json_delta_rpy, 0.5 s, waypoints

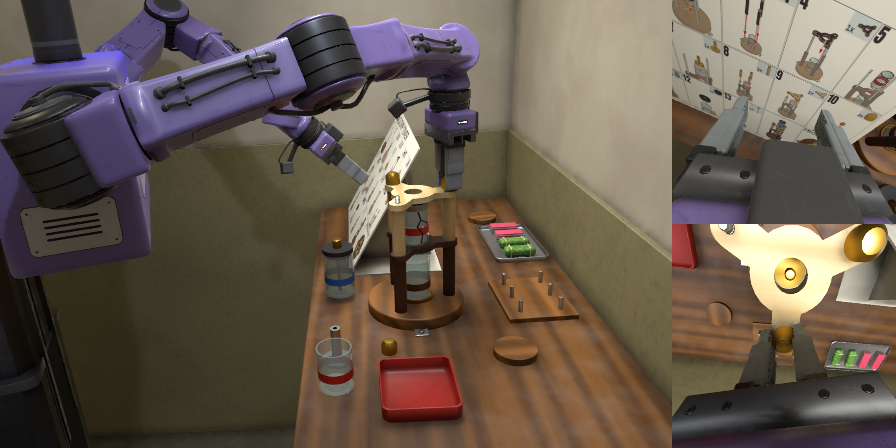R 623 -40 241, 0 0 -100, 3 100 0, 23. L 556 270 187, 71 -4 -71, -5 -100 0, 80. Camera 173 -906 541, 25 90 -36, 95 -29 -7

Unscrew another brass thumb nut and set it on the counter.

{"right": {"position": {"x": -0.7, "y": 0.5, "z": -0.6}, "rotation": {"roll": 0.2, "pitch": 0.2, "yaw": -72.0}, "grip": 0.39}, "left": {"position": {"x": 0.1, "y": 0.4, "z": -0.2}}}
